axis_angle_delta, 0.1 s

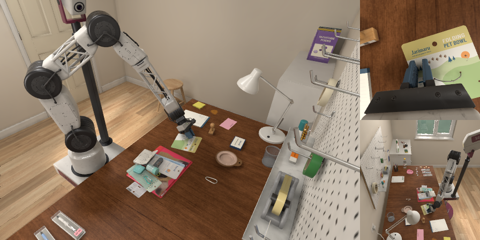R 423 495 22, 61 6 -79, 10 -100 0, 14. Camera 961 -424 901, -46 67 -58, 82 57 1

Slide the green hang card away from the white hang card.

position: 0.0 0.1 -0.3; rotation: 0.61 0.62 0.49 0.1; gripper: 1.4
